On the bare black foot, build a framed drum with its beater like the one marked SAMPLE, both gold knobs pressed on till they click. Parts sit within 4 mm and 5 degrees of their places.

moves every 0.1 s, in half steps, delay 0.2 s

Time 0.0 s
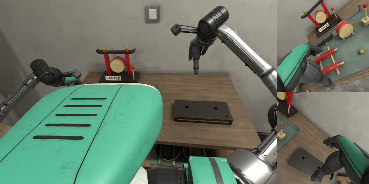C537 R549585401500600500511500599096t515488623i521606624m504606625r487607622l472604602e592584323 L422611394500600499490499400096t515512623i521394624m504394625r488393622l472396602e358606331

hold
B501504499
B502514498
B504527497
B506540495
B507550493
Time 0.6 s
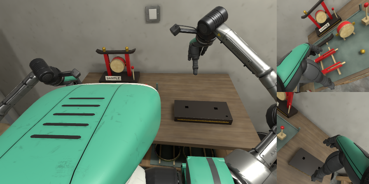C537 R548585401500600500511500599096t515488623i521606624m504606625r487607622l472604602e590584323 L420611395499600499490499401096t515512623i521394624m504394625r488393622l472396602e355606332

B508557492
B509561492
B510562492
B509559492
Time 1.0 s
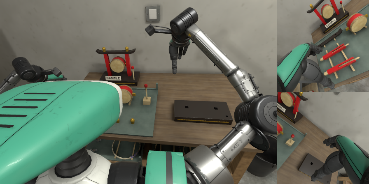C537 R527585405500600500513500599096t515488623i521606624m504606625r487607622l472604602e572584326 L400611402500600499488499401096t515512623i521394624m504394625r488393622l472396602e337606339

R500500500 L500500500 B508552493
B506543495
B505531496
B503517497
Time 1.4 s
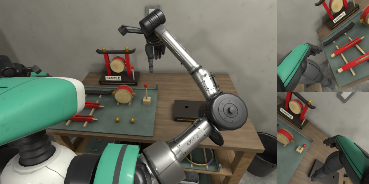C537 R506585411501600500515500599096t515488623i521606624m504606625r487607622l472604602e549584330 L379612410500600499486499401096t515512623i521394624m504394625r488393622l472396602e315606348

hold
hold
hold
hold
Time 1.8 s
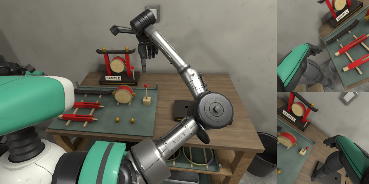C537 R501585412501600500516500599096t515488623i521606624m504606625r487607622l472604602e541584332 L374612412500600499485499401096t515512623i521394624m504394625r488393622l472396602e307606352

hold
hold
hold
hold
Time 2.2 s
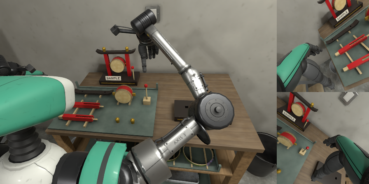C537 R502585412500600500516500599096t515488623i521606624m504606625r487607622l472604602e541584332 L375611412500600499485499401096t515512623i521394624m504394625r488393622l472396602e307606352

hold
hold
E498500
E482500
E458500
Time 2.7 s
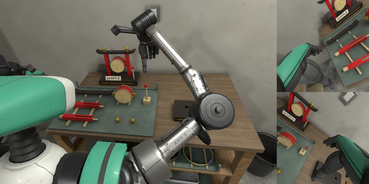C537 R502585412500600500516500599096t515488623i521606624m504606625r487607622l472604602e541584332 L375611412500600499485499401096t515512623i521394624m504394625r488393622l472396602e307606352

E438500
E439500
E458500
hold
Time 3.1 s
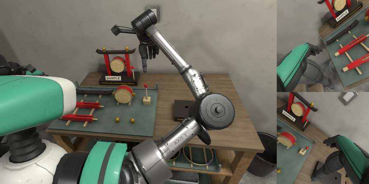C537 R502585412500600500516500599096t515488623i521606624m504606625r487607622l472604602e541584332 L375611412500600499485499401096t515512623i521394624m504394625r488393622l472396602e307606352

hold
hold
hold
hold
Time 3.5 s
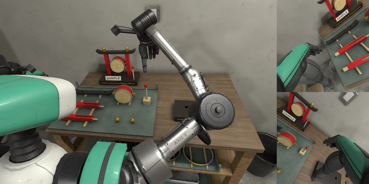C537 R502585412500600500516500599096t515488623i521606624m504606625r487607622l472604602e541584332 L375611412500600499485499401096t515512623i521394624m504394625r488393622l472396602e307606352

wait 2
Rr500497501
Ri501500500m501500500r500476499l501488505
Ri502500500m502500500r501442481l504457504
Ri502500500r502441455l507438480
Rr503463450l506451456
Rr502490468l503479457
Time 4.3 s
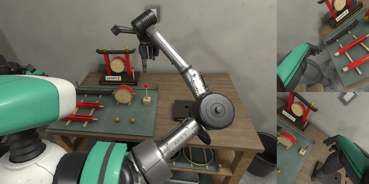C537 R502585412500600500516500599096t515488623i522605624m505606625r487576619l473587608e541584332 L375611412500600499485499401096t515512623i521394624m504394625r488393622l472396602e307606352

Rr501499490l500498479
Rr500500498l500500495
Rt500503501i500493501m500496500r500501496l500501496 L498498495
Rt500509501i500488501m500491500 L486490478
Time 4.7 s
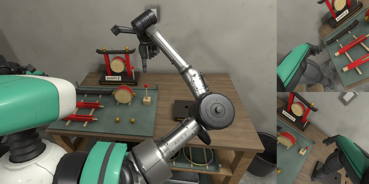C537 R502585412500600500516500599096t515488623i523606624m506606625r490540570l479538563e541584332 L375611412500600499485499401096t515512623i521394624m504394625r488393622l472396602e307606352

Rt500511501i501486500m500488500 L475482458
Rt500511500i501488500m500488500 L464474444
Rt500511500i500488500m500488500 L458470433
Rt500513500i500488500m500488500 L455470428
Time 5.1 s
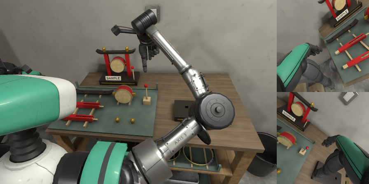C537 R502585412500600500516500599089t515494624i523595625m506600625r490540567l478539560e541584332 L373610409500600499485499401096t515512623i521394624m504394625r488393622l472396602e304604347

Rt500514500i500495500m501488500 L459472431
Rt500505500i500496500m501495500 L464476444
Rt500503500m500495500 L474482461
Rt500499500i500499500m500499500 L487490480
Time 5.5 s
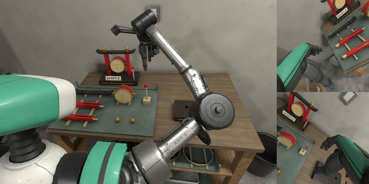C537 R502585412500600500516500599055t515511624i524580625m506582625r490540567l478539559e541584332 L364604393500600500485500401096t515512623i521394624m504394625r488393622l472396602e298598328

Rt500507499i500497499m500496499r500500498
Rt500502500i500499500m500499500r500500499
Rt500505500i500497500m500497500
Rt500499500i500501500m500500501r500500501
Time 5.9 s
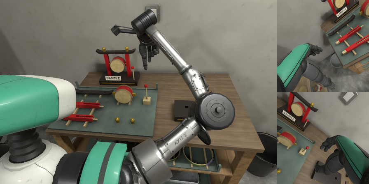C537 R502585412500600500516500599049t515514624i524578625m506578625r490541566l478539559e541584332 L361601388500600499485499401096t515512623i521394624m504394625r488393622l472396602e297595320

R498500501i500501500
R495502502501498502500m500501500
R490504507502494505500
R484506509505492507500
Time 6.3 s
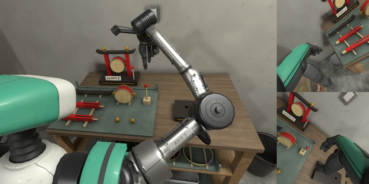C537 R502585412500600500516500599045t515517624i524577625m506577626r490540566l478539559e541584332 L361601388500600499485499401096t515512623i521394624m504394625r488393622l472396602e297595320

R479508511507490510500
R473508514507490512500e504504494
R470508516509488516500e506506493
R463510516510484518500e506510493
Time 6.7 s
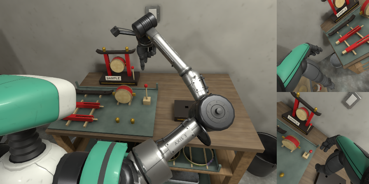C537 R498586414494600503509497600046t515516624i524577625m506577625r490540566l478539559e541585332 L361601388500600499485499401096t515512623i521394624m504394625r488393622l472396602e297595320

R457510517511484521500e507512495
R453508518513484525500e507514495
R451504517515482528500e508516492
R447502514516482530500e508516492
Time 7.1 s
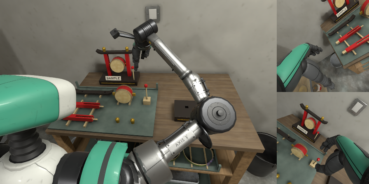C537 R489588418480598509499491600046t515516624i524577625m506577625r490540566l478539559e542587331 L361601388500600499485499401096t515512623i521394624m504394625r488393622l472396602e297595320

R447498513517482534500e509516490
R446494511519484538500e509518490
R448490510518486542500e509520490
R450482506518486547500e510522487
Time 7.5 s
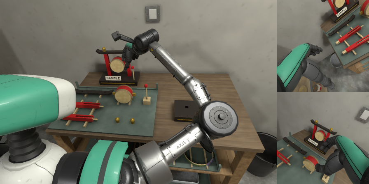C537 R477588422457589516490478597046t515516624i524577625m506577625r490540566l478539559e544590330 L361601388500600499485499401096t515512623i521394624m504394625r488393622l472396602e297595320

R457476506519488548500e510524487
R465470505520492550500e508520488
R476464504520498555500e510520483
R488460503519502557500e511522480
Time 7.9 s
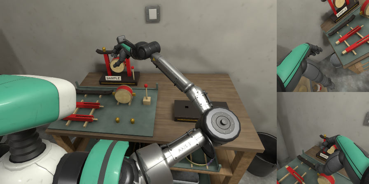C537 R465583423429567521491462592047t515516624i524577625m506577625r490540566l478539559e546594328 L361601388500600499485499401096t515512623i521394624m504394625r488393622l472396602e297595320

R503460503518504560500e508522483
R518458507517508563500e509522481
R534458509514514566500
R550458509509518570500
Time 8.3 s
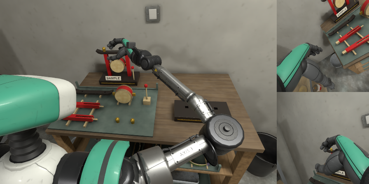C537 R463573425409530529511450586047t515516624i524577625m506577625r490540566l478539559e548598324 L361601388500600499485499401096t515512623i521394624m504394625r488393622l472396602e297596320

R565458509504518579500e504518489
R578456514497516593500e503522497
R592458521488510612500e498514510
R596458524484498632500e493502523
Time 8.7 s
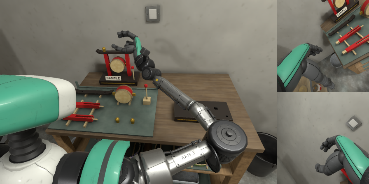C537 R475562427411478541546462580047t515516624i524577625m506577625r490540566l478539559e549601321 L361601388500600499485499401096t515512623i521394624m504394625r488393622l472396602e297595320

R585472528482484639500e487502536
R568482531487476635500e484494542
R551496532489474629500e482488543
R540508531491474624500e478486545
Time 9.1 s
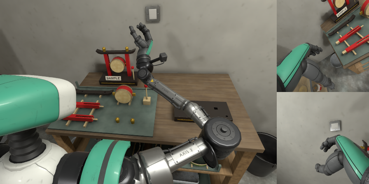C537 R495553433460420545550523584047t515516624i524577625m506577625r490540566l478539559e548603325 L361601388500600499485499401096t515512623i521394624m504394625r488393622l472396602e297595320

R528520529494476621500e477486543
R521532528497480617500e479488537
R518544525497486613500e479490536
R514556522496490611500e481490530
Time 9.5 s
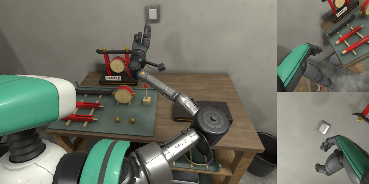C537 R506555440529418550497551586047t515516624i524577625m506577625r490540566l478539559e543600334 L361601388500600499485499401096t515512623i521394624m504394625r488393622l472396602e297595320

R511564519495496609500e483492525
R508568514495500607500e484496522
R504574509493506604500e488496516
R502578504493512599500e488500516
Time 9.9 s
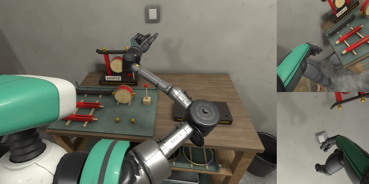C537 R511570445576465555456534583047t515516624i524577625m506577625r490540566l478539559e539598340 L361601388500600499485499401096t515512623i521394624m504394625r488393622l472396602e297596320

R497576499494518596500e490506513
R496576495493520593500e493510510
R492570491490524587500e493508510
R488562488490526581500e496508506
